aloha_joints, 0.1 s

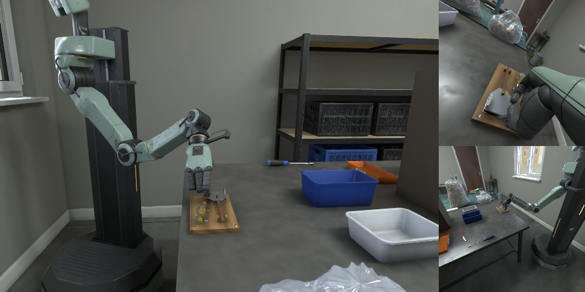R joints -80 40 82 -35 -96 57, 316 668 30, 5 14 -99, 97 21 8, 0, tips 22 44 127, 25 68 129, 8 53 86, -13 49 76. Torso joints 415. Base. Camera 1058 904 361, -94 -26 -22, -26 96 1
[-1.388, 0.704, 1.432, -0.616, -1.675, 0.998, 0.00, 0.022, 0.044, 0.127, 0.025, 0.068, 0.129, 0.008, 0.053, 0.086, -0.013, 0.049, 0.076, 0.415, 0.000, 0.000, 0.000]

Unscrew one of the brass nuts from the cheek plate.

[-1.338, 0.634, 1.554, -0.454, -1.548, 0.667, 0.00, 0.024, 0.057, 0.121, 0.026, 0.057, 0.123, 0.008, 0.053, 0.082, -0.013, 0.049, 0.074, 0.415, 0.000, 0.000, 0.000]
